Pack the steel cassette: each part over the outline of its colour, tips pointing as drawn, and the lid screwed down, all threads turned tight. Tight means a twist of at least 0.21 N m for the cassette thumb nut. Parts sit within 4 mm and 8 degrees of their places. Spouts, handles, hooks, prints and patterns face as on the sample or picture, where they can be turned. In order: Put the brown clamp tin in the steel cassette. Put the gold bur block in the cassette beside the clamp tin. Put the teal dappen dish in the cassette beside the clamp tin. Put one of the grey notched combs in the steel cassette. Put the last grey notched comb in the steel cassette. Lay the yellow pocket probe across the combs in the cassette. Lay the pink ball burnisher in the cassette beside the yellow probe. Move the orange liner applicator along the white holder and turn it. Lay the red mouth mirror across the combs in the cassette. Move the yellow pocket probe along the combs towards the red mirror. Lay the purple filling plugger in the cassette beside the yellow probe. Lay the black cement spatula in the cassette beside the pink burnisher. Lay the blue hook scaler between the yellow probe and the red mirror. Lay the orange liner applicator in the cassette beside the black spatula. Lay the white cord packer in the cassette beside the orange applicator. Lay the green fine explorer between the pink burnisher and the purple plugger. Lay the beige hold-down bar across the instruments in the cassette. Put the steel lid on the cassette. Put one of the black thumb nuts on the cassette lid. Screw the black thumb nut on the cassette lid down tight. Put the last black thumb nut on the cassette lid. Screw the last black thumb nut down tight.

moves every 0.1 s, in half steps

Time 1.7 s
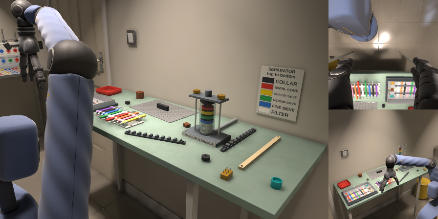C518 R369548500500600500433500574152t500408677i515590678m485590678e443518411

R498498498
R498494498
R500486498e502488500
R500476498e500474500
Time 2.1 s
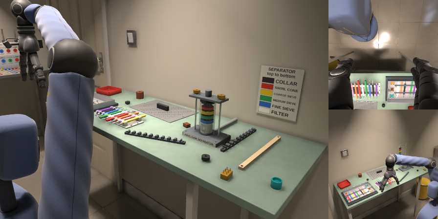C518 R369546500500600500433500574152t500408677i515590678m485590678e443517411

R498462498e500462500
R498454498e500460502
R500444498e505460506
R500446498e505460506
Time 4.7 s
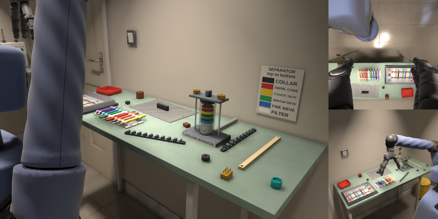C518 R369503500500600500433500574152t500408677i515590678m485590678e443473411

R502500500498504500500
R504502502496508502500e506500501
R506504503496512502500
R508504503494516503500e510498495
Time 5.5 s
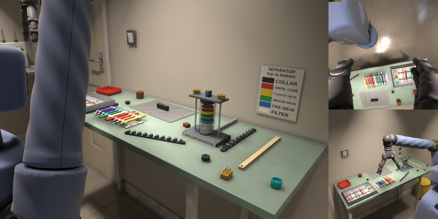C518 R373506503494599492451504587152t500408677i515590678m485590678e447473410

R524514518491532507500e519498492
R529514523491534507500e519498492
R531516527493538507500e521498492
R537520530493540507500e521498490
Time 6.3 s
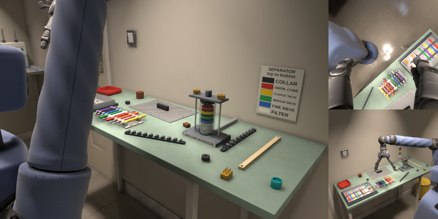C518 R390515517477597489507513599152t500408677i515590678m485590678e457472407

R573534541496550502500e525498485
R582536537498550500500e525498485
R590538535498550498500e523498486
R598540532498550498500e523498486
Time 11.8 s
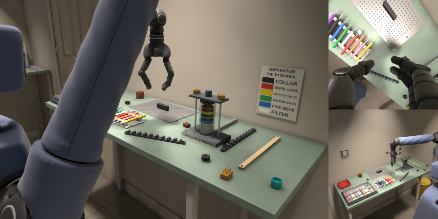C518 R492554513500600500600500496042t500465677i515529678m485529678e490464396

R496500500e529480505
Re529478507
Re531476507
Re531476507
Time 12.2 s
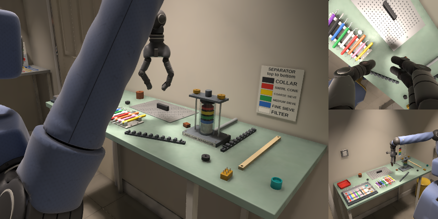C518 R492554513500600500600500496040t500468677i515530678m485530678e495459397

Re531476509
R496498498e529476509
Re529476509
Re527476511
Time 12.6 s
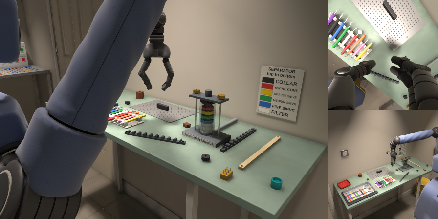C518 R492555513500600500600500496040t500468677i515530678m485530678e501453398

Re527476511
Re527478511
Re525478511
R496498500e523478512
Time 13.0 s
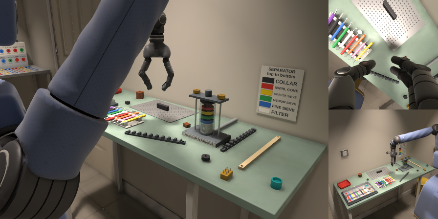C518 R492555512500600500600500496040t500468677i515530678m485530678e506448400

Re521478512
Re521478512
Re521478512
Re522478514
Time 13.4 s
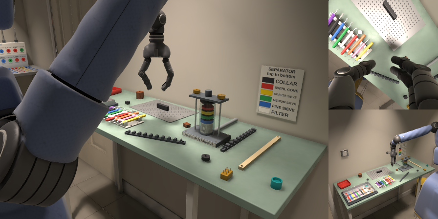C518 R492555513500600500600500496040t500468677i515530678m485530678e510442402

Re522478514
Re520478514
Re520480514
Re520480514
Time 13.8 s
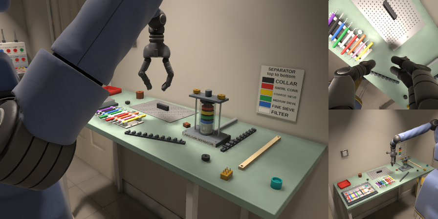C518 R492555513500600500600500496040t500468677i515530678m485530678e514437405

Re520478514
R496498498e518478516
Re518480516
Re518480514
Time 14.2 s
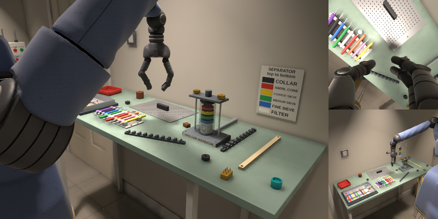C518 R492554513500600500600500496040t500468677i515530678m485530678e517432408

Re516480516
Re516480516
Re516480516
Re514484515
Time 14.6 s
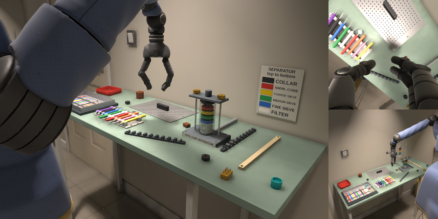C518 R492555512500600500600500496040t500468677i515530678m485530678e520427411

Re511488513
R496496498e511490511
Re509490509
Re509492509
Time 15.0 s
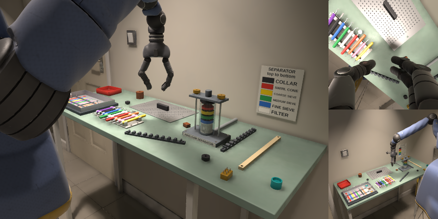C518 R492554512500600500600500496040t500468677i515530678m485530678e522424413

Re509494509
Re507494509
hold
Re505496506
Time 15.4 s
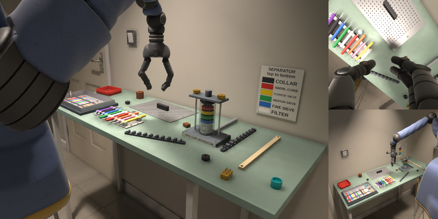C518 R492554512500600500600500496040t500468677i515530678m485530678e523422414

hold
hold
R496498500
hold
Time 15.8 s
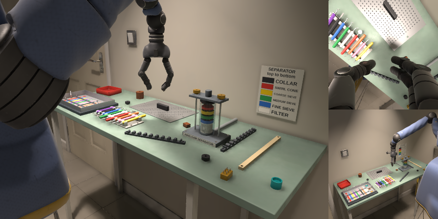C518 R492554512500600500600500496040t500468677i515530678m485530678e523421415

hold
hold
Re504502504
hold
Re507500505
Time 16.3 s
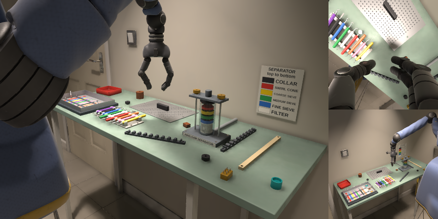C518 R492554513500600500600500496040t500468677i515530678m485530678e523421415

hold
Re505496508
Re505496510
R498498500e507494509
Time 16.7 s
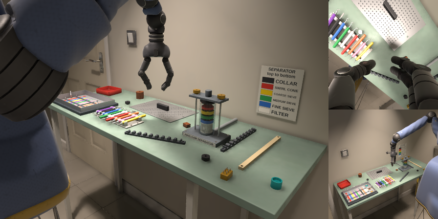C518 R492554512500600500600500496040t500468677i515530678m485530678e524420416

Re507496509
Re507494509
Re509492511
Re509492513
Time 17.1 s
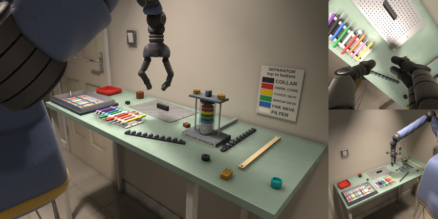C518 R492554513500600500600500496040t500468677i515530678m485530678e525418418

Re510490515
Re510490515
Re510488515
Re512488515
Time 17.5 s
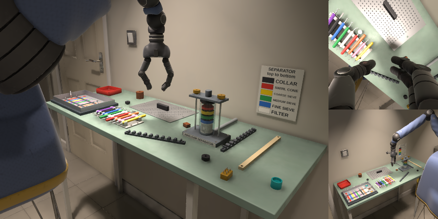C518 R493554513500600500600500496040t500468677i515530678m485530678e526415421

Re512488517
Re510488517
Re510488517
Re510488517
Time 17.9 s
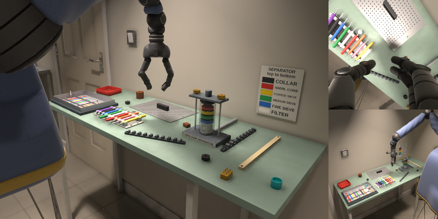C518 R492554513500600500600500496040t500468677i515530678m485530678e528411424

R496498498e510488517
Re510488517
Re510488519
R496498500e510488519
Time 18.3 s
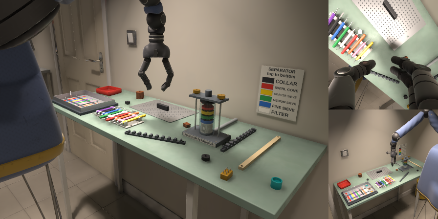C518 R492554512500600500600500496040t500468677i515530678m485530678e530408427

Re510488519
Re510488519
Re508488517
Re508490517
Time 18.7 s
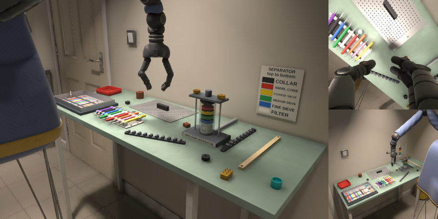C518 R492555512500600500600500496040t500468677i515530678m485530678e531404431

Re508490517
Re508488517
Re508490517
Re508490517
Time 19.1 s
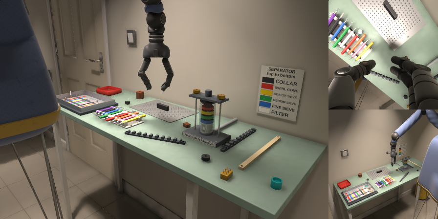C518 R492555513500600500600500496040t500468677i515530678m485530678e532401435

Re508490517
Re508490517
Re506490515
Re506492515
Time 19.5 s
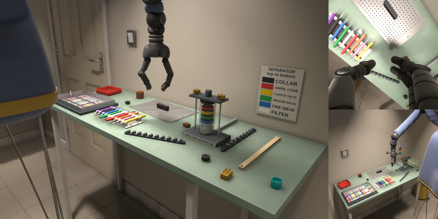C518 R492555513500600500600500496040t500468677i515530678m485530678e533398439

Re506492515
Re506492515
R496498498e506492515
Re504492516
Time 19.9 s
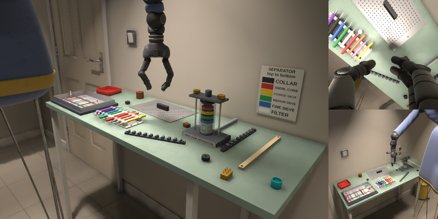C518 R492554513500600500600500496040t500468677i515530678m485530678e534395442

Re503492514
Re503494512
Re505494512
R496496498e505496510
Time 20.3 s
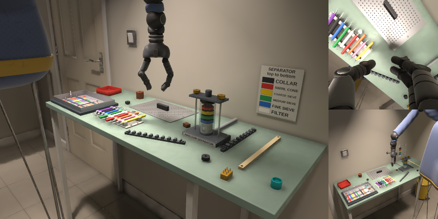C518 R492554513500600500600500496040t500468677i515530678m485530678e534393445

Re503496508
Re503498508
hold
Re503498506
